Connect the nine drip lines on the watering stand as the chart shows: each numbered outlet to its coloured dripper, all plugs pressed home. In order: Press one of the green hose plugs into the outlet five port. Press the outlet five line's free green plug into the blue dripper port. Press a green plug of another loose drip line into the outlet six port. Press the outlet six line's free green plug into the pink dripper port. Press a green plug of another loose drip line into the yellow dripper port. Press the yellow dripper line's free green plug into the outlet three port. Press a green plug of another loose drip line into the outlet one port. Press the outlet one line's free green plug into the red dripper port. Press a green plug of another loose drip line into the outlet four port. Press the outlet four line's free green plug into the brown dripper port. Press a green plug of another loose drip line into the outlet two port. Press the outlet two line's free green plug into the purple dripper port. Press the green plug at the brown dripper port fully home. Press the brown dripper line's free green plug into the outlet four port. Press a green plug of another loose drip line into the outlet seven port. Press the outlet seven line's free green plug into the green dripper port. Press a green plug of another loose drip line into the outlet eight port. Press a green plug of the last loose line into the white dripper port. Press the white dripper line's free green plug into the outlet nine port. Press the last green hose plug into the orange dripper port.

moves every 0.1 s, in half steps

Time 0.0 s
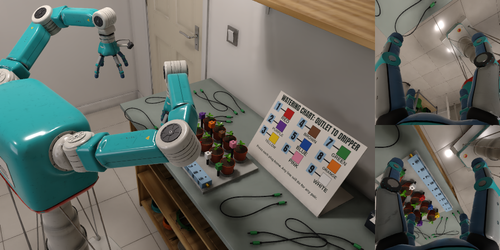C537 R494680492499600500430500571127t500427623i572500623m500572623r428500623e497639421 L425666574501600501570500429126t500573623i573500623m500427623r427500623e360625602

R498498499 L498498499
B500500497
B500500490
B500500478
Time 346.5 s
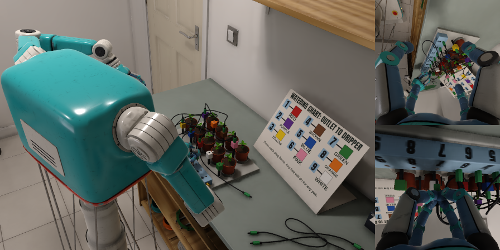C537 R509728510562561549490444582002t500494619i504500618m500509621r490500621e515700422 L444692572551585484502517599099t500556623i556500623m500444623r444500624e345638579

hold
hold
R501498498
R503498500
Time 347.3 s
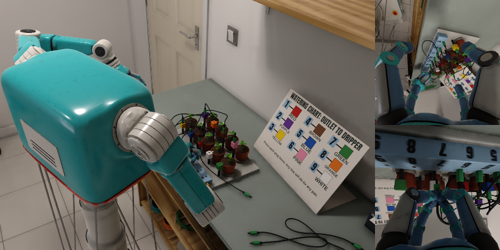C537 R510728510562561549490444582002t500494619i504500618m500509621r490500621e516700422 L444692572551585484502517599099t500556623i556500623m500444623r444500624e345638579

hold
hold
hold
hold
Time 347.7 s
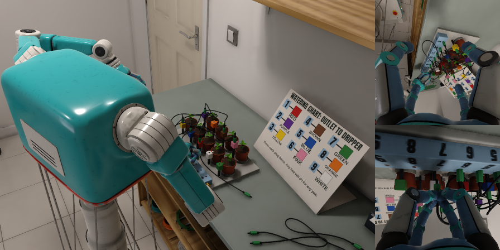C537 R510728510562561549490444582002t500494619i504500618m500509621r490500621e516700422 L444692572551585484502517599099t500556623i556500623m500444623r444500624e345638579

R493500499
R489504501499500504500
R486506501
R487504503497500503500
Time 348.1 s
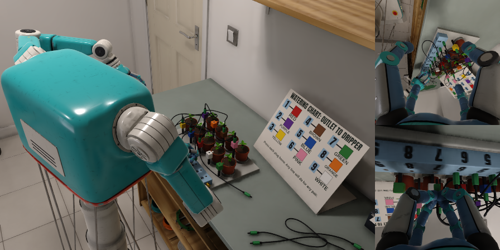C537 R508729510561563549491444583002t500494619i504500618m500509621r490500621e515700422 L444692572551585484502517599099t500556623i556500623m500444623r444500624e345638579

R492502501497500503500
hold
hold
hold
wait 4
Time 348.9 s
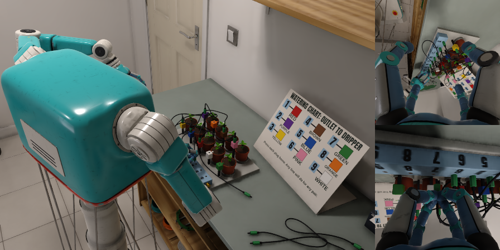C537 R507729510560564548492445583002t500494619i504500618m500509621r490500621e514700423 L444692572551585484502517599099t500556623i556500623m500444623r444500624e345638579

R504502495
R509508492
R508510494
R503510497
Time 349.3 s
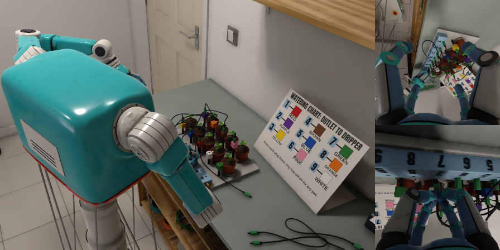C537 R509731509560564548492445583002t500494619i504500618m500509621r490500621e514700421 L444692572551585484502517599099t500556623i556500623m500444623r444500624e345638579

R498510499
R498510499
R498508499
hold
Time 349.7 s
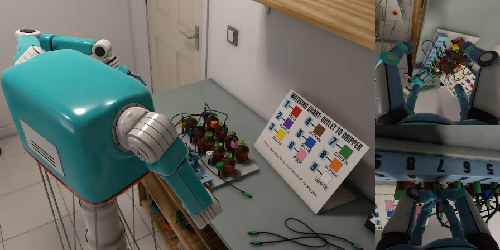C537 R508732509560563548492445583002t500494619i504500617m500509621r490500621e514700421 L444692572551585484502517599099t500556623i556500623m500444623r444500624e345638579

hold
R498510499
R498516499
R500520497t500513492r526500481
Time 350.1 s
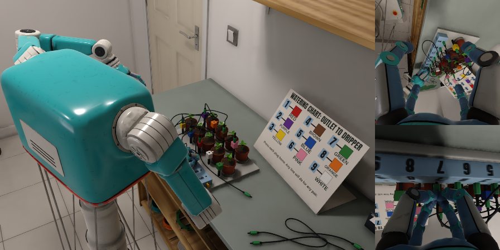C537 R508733509561563549491444583002t500494619i504500617m500509621r490500621e514701421 L444692572551585484502517599099t500556623i556500623m500444623r444500624e345638579

R500524497e503500500
R500526497
R497524497t500513491i481500486m500476481
hold
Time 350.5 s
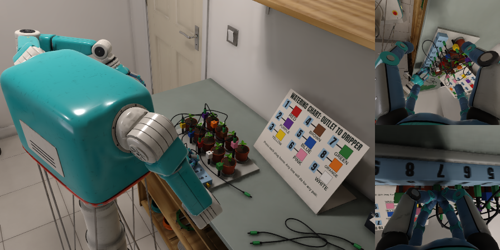C537 R508734509561562549491443582002t500494619i504500617m500509621r490500621e514700421 L444692572551585484502517599099t500556623i556500623m500444623r444500624e345638579

hold
R500524497
hold
R498522499
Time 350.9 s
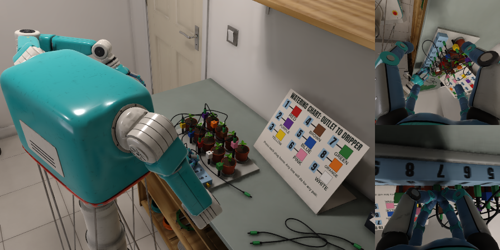C537 R508734509561562549491443582002t500494619i504500617m500509621r489500621e514700421 L444692572551585485502517599099t500556623i556500623m500444623r444500624e345638579

R498514499
R498504499
R498498499
R498494499i480500486
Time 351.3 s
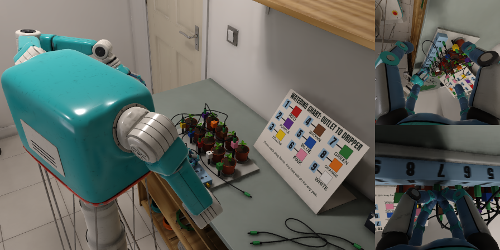C537 R508734509560564548492445583002t500494619i504500618m500509621r490500621e514701421 L444692572551585484502517599099t500556623i556500623m500444623r444500624e345638579

hold
Rm500475481
Ri480500485r527500480
hold
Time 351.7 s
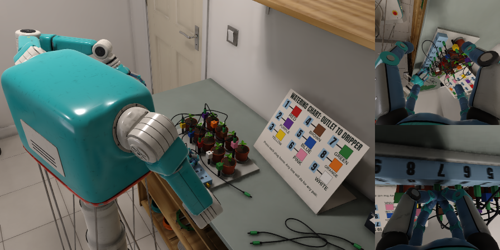C537 R508734509560564548492445583002t500494619i504500618m500509621r490500622e514700421 L444692572551585484502517599099t500556623i556500623m500444623r444500624e345638579

Rt500514491
R498498499
hold
Rt500514490i479500484
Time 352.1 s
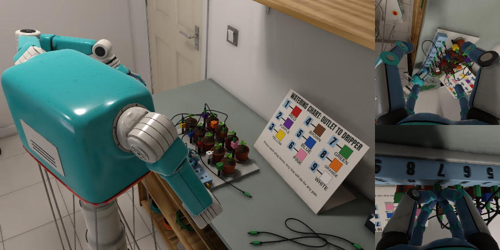C537 R508734509560564548492445583002t500494620i504500618m500509621r490500622e514700421 L444692572551585484502517599099t500556623i556500623m500444623r444500624e345638579

Ri480500485
Rt500509494i486500491m500481487r520500486
Rt500498500i501500500m500495497r506500496
Rt500491503i511500504m500506501r495500501
